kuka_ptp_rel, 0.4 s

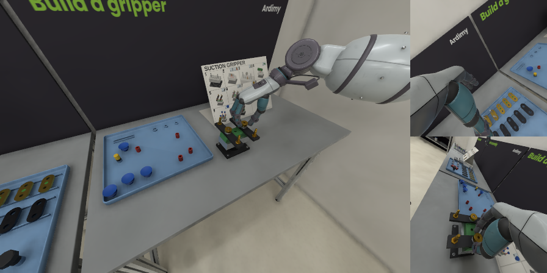R joints 139 75 -102 114 120 -60 -42, 623 -287 129, 2 4 -100, 28 96 5, 23, tips 21 37 153, 33 81 154, 9 79 155. L joints 45 81 37 116 88 -104 21, 506 547 357, 0 0 -100, -100 0 0, 119, tips 21 14 152, 30 -130 154, 6 -130 154. Torso joints 365. Base. Head -15 42. Camera 238 -21 442, 72 -19 -67, -26 -97 0

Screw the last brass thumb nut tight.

R: PTP_REL {A1 2.93, A2 2.90, A3 -2.24, A4 5.77, A5 -12.71, A6 5.66, A7 22.53}
R: GRIP(5.1)
R: SET_thumb({thumb_x 1.5, thumb_y 11.4, thumb_z -2.7})
R: SET_index({index_x -0.8, index_y -4.6, index_z -0.7})
R: SET_middle({middle_x -0.9, middle_y -3.7, middle_z -2.1})
